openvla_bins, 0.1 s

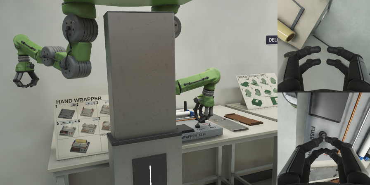R 352 146 1295, -12 92 38, -52 -39 76, 2, tips 19 -8 147, 18 10 146, -18 6 146, -18 -6 145. L -640 -27 1321, 4 99 15, -61 15 -78, 14, tips 18 15 131, 18 -15 131, -18 -15 130, -18 15 131. Base. Camera 462, -4 -99 -15

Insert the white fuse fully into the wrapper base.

128 128 128 125 128 126 0 128 128 128 128 128 128 128 128 128 128 128 128 128 128 128 128 128 128 28 128 128 128 128 128 128 128 128 128 128 128 128 128 128 128
